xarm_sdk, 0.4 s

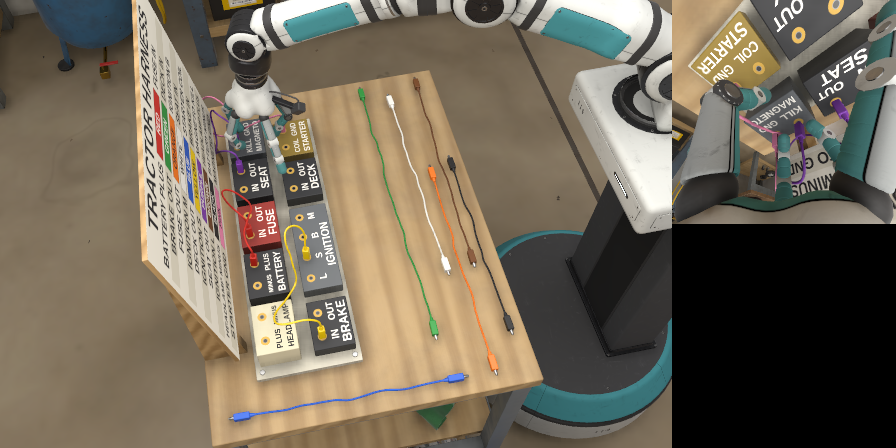R 773 -205 98, 9 0 -100, 100 0 9, 60, tips 0 -38 147, 113 -37 129, 22 31 146, -22 31 147, -113 -36 129. Base. Camera 731 747 1171, -6 -55 -84, -98 18 -5
arm.set_servo_cartesian([772.8, -204.6, 98.0, 174.9, -0.2, 90.3])
arm.set_gripper_position(323)
arm.move_thumb(0.0, -37.9, 146.7)
arm.move_index(112.6, -36.9, 129.2)
arm.move_middle(22.3, 31.3, 146.2)
arm.move_ring(-22.3, 30.5, 146.9)
arm.move_little(-112.8, -36.4, 129.1)
base.move(0.0, 0.0, 0.0)

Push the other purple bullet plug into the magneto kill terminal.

arm.set_servo_cartesian([775.5, -204.8, 100.1, 175.0, -0.2, 90.3])
arm.set_gripper_position(305)
arm.move_thumb(0.0, -34.9, 146.7)
arm.move_index(113.4, -36.8, 128.3)
arm.move_middle(21.3, 29.3, 147.2)
arm.move_ring(-20.3, 27.5, 146.9)
arm.move_little(-113.2, -36.6, 129.1)
